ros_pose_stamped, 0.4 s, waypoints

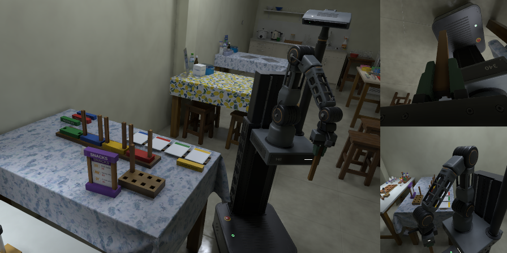R 328 53 254, 0 0 -100, -20 -98 0, 18. Base. Camera 1320 -720 839, -89 15 -42, 12 99 8
pose: {position: {x: 0.3278, y: 0.0528, z: 0.2542}, orientation: {x: -0.995, y: 0.103, z: -0.001, w: 0.001}}
gripper: {position: 0.0176}
base: {forward: 0.0000, left: 0.0000, turn_left: 0.000}

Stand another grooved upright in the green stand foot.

pose: {position: {x: 0.3272, y: 0.0523, z: 0.2547}, orientation: {x: -0.995, y: 0.103, z: -0.001, w: 0.001}}
gripper: {position: 0.0004}
base: {forward: -0.0575, left: -0.0041, turn_left: 0.150}
